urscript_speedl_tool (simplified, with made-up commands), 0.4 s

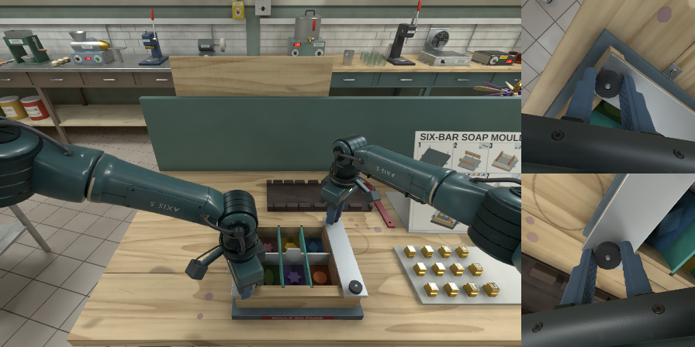R 199 498 488, 0 100 0, -69 0 -72, 26. L -38 499 290, 0 100 0, -40 0 92, 25. Base. Head 0 36. Camera 594, 0 59 81, 100 0 0

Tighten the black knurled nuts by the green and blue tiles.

right: speedl(in_tool([0.000, -0.001, 0.000, -0.01, 0.00, -1.74]), a=5)
right: rq_move(168)
left: speedl(in_tool([0.000, 0.001, 0.000, 0.00, 0.00, -1.74]), a=5)
left: rq_move(168)
set_base([0.000, 0.000, 0.000])
set_head([0.00, 0.00])
